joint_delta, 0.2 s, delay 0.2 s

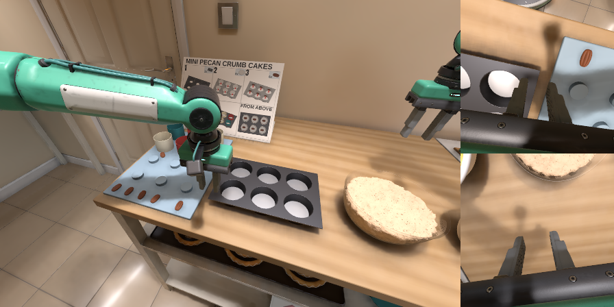R joints 133 70 -112 96 -74 106 -135, 520 -483 1014, 0 0 -100, 32 95 0, 36. L joints 119 25 -105 116 113 -78 69, 454 44 906, 0 0 -100, 27 96 0, 27. Torso joints 451. Base. Head -1 38. Camera 140 -3 1255, 79 -2 -62, -2 -100 0

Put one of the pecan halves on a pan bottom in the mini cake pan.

R499501499500499499499500 L520620473587482494510500 T501 B500500500
